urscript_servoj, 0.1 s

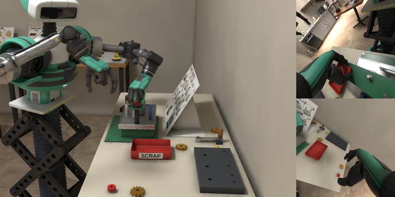R joints 82 80 -49 131 83 -83 39, 417 -242 339, 0 1 -100, 98 19 0, 67, tips 15 6 124, 24 88 125, 6 87 125, -10 40 66, -22 39 59. L joints 82 45 -78 100 113 -76 -62, 427 70 181, -1 0 -100, 38 93 0, 22, tips 19 -24 124, 23 -61 125, 6 -61 125, -10 -43 56, -22 -42 51. Torso joints 264. Base. Camera 961 -1244 692, -32 89 -33, 94 34 0
servoj([1.4274, 1.3954, -0.8562, 2.2898, 1.4453, -1.4464, 0.6866]) # right
rq_move(78) # right
set_thumb([0.015, 0.006, 0.124]) # right
set_index([0.024, 0.088, 0.125]) # right
set_middle([0.006, 0.087, 0.125]) # right
set_ring([-0.010, 0.040, 0.066]) # right
set_little([-0.022, 0.039, 0.059]) # right
servoj([1.4367, 0.7818, -1.3537, 1.7377, 1.9789, -1.3208, -1.0766]) # left
rq_move(197) # left
set_thumb([0.019, -0.024, 0.124]) # left
set_index([0.023, -0.061, 0.125]) # left
set_middle([0.006, -0.061, 0.125]) # left
set_ring([-0.010, -0.043, 0.056]) # left
set_little([-0.022, -0.042, 0.051]) # left
set_torso([0.264])
set_base([0.000, 0.000, 0.0000])

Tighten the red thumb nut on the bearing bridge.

servoj([1.4272, 1.3973, -0.8558, 2.2907, 1.4462, -1.4453, 0.6862]) # right
rq_move(77) # right
set_thumb([0.015, 0.005, 0.124]) # right
set_index([0.023, 0.088, 0.125]) # right
set_middle([0.006, 0.088, 0.125]) # right
set_ring([-0.010, 0.040, 0.065]) # right
set_little([-0.021, 0.039, 0.059]) # right
servoj([1.4372, 0.7811, -1.3530, 1.7400, 1.9807, -1.3241, -1.0789]) # left
rq_move(237) # left
set_thumb([0.010, -0.052, 0.114]) # left
set_index([0.021, -0.047, 0.120]) # left
set_middle([0.005, -0.048, 0.119]) # left
set_ring([-0.011, -0.043, 0.056]) # left
set_base([0.000, 0.000, -0.0001])
